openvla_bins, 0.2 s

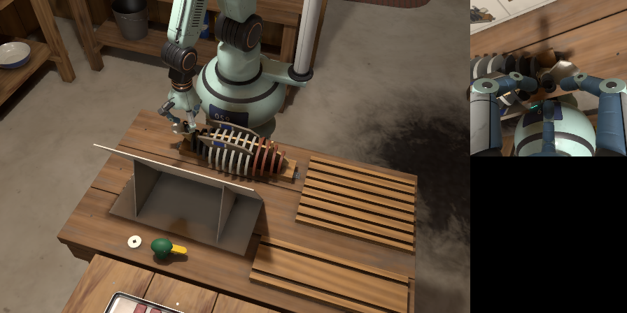R -152 -105 1246, -2 65 76, -41 -70 59, 37, tips 0 -27 132, 23 13 133, -23 13 132. Base. Camera 1882, 2 -63 -77

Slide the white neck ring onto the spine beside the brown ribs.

125 123 106 128 128 128 84 128 124 129 131 129 128 124 129 129 128 128 128
